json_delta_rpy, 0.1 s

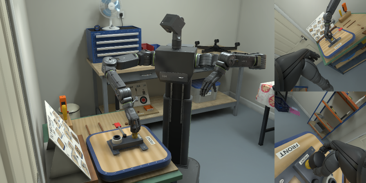R 592 -123 171, 0 -1 -100, 66 75 -1, 42, tips 8 11 104, 21 66 105, 5 66 105, -8 36 47, -18 35 43. L 431 252 369, 0 0 -100, -71 70 0, 81, tips 13 10 103, 18 -89 104, 3 -90 105, -11 -90 102, -24 -88 86. Base. Camera 1794 303 890, -88 -30 -36, -32 95 -1

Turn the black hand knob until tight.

{"right": {"thumb": {"thumb_x": -3.6, "thumb_y": -5.6, "thumb_z": 0.5}, "index": {"index_x": 0.5, "index_y": 3.0, "index_z": 0.5}, "middle": {"middle_x": 0.0, "middle_y": 3.5, "middle_z": 0.5}}}
